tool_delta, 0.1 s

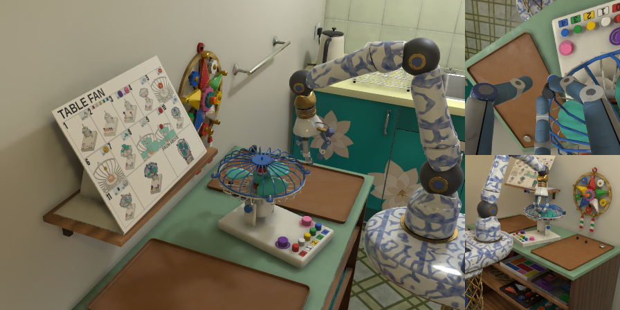R 263 754 1396, 21 98 3, -97 21 -13, 24, tips 0 -23 146, 16 9 147, -16 9 148. Base. Camera 1007, 1 47 88, 100 -2 0

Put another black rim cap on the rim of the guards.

R500500501499501499498t500501500i499499499m501499499 B500500500
